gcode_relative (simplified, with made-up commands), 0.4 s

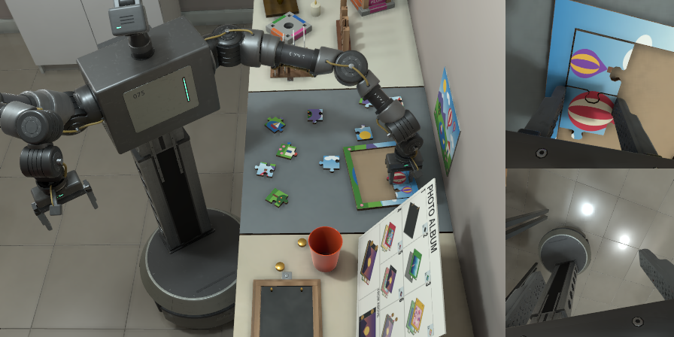R 414 -366 1358, 0 0 -100, 0 -100 0, 110. L 523 626 919, 0 1 -100, -42 -91 -1, 55. Base. Camera 1416 -296 2557, -57 25 -78, 49 87 -8

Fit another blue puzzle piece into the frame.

T2 G91 G1 X0.3 Y0.0 Z-0.3 A0.0 B0.0 C0.5 S70.5
